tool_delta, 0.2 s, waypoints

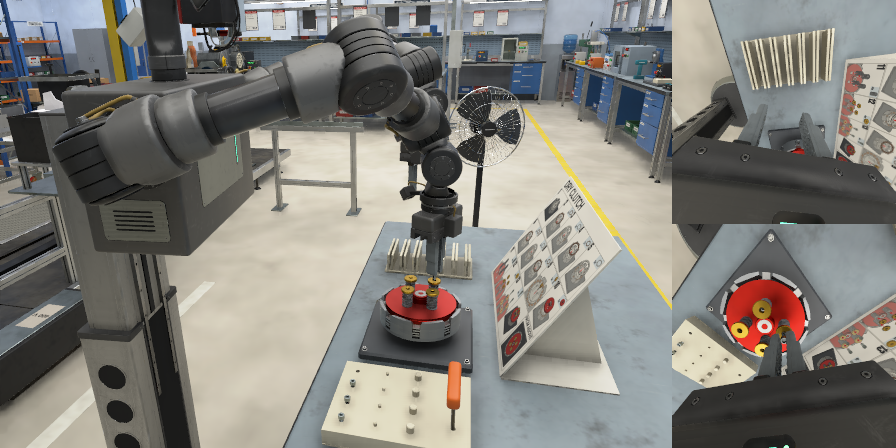R 184 428 870, 0 100 0, 67 0 74, 9. L 203 353 1128, 0 100 0, 83 0 -56, 46. Base. Camera 575, -1 36 93, 100 2 0

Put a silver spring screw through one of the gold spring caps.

R499499503500500500491 B500500500
